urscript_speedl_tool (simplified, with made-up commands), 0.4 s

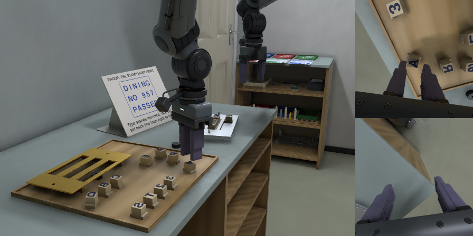R 286 269 1471, 0 100 0, 87 0 48, 74. L 31 327 842, 0 100 0, -56 0 83, 29. Base. Camera 382, 0 28 96, 100 1 0

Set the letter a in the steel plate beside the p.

right: speedl(in_tool([0.000, 0.000, 0.000, 0.00, 0.00, 0.00]), a=5)
right: rq_move(54)
left: speedl(in_tool([0.001, -0.001, 0.008, 0.00, 0.00, 0.00]), a=5)
left: rq_move(177)
set_base([0.000, 0.000, 0.000])
